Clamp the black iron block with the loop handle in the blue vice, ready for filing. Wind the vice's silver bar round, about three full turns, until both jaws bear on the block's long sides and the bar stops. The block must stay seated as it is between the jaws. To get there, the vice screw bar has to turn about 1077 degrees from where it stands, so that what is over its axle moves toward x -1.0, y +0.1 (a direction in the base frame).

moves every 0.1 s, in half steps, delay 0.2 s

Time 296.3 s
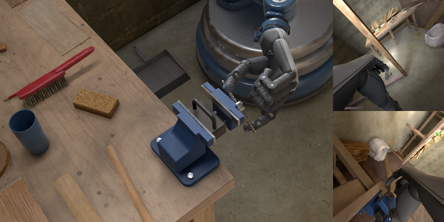C554 R512724407423505437561535429041t485525669i534614679m509562604r486558592l470556583e491681559 L624681503500600501436500577136t521516675i530352677m506351678r482350673l460353646e615683617

R484472486477496492500
R484472486477496490500
hold
R483472488477496492500
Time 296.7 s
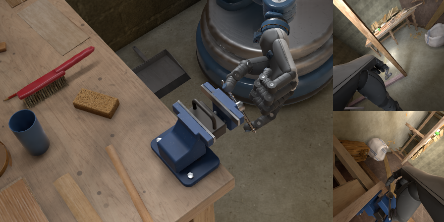C554 R512724406423505436561534428042t485525669i534614679m509562604r486558592l470556583e491681559 L624681503500600501436500577136t521516675i530352677m506351678r482350673l460353646e615683617

hold
hold
R483470488477494494500
hold
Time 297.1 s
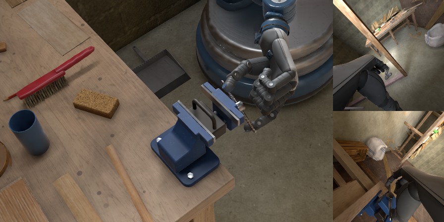C554 R512724406423506437562531428041t484525669i534613679m509562604r486558592l470556583e491681560 L624681503500600501436500577136t521516675i530352677m506351678r482350673l460353646e615683617

R483470488477494496500
R483470488477494496500
R483472488477494496500
R483472488477494496500
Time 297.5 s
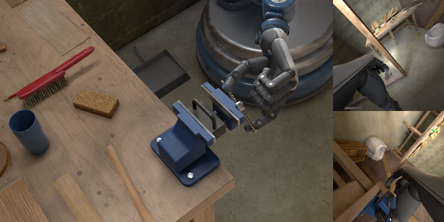C554 R512724406423507437562529427041t484525669i534613679m509562604r486558592l470556583e491681560 L624681503500600501436500577136t521516675i530352677m506351678r482350673l460353646e615683617

R483470488477494496500
R483470488477494496500
hold
R481470488476494499500
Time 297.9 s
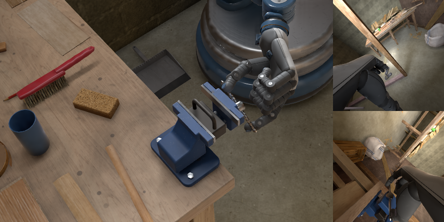C554 R512725406423507437562528427041t484525669i534613679m509562604r486558592l470556583e491681560 L624681503500600500436500577136t521516675i530352677m506351678r482350673l460353646e615683617

R481470490476494499500
hold
R483470490478494498500
hold
